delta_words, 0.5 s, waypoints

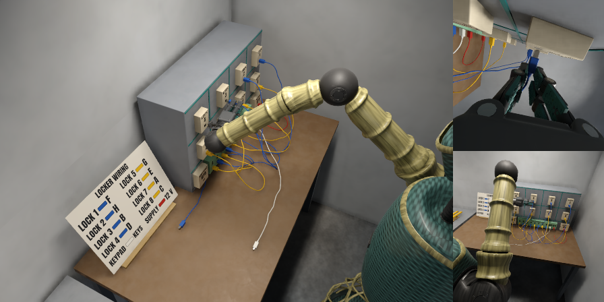R 40 924 1190, 35 0 94, 1 -100 0, 14. Base. Camera 1265, 0 71 71, 100 0 0

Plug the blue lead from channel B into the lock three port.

R left 7 up 1 away 3 tipaway 0 close 14 B500500500
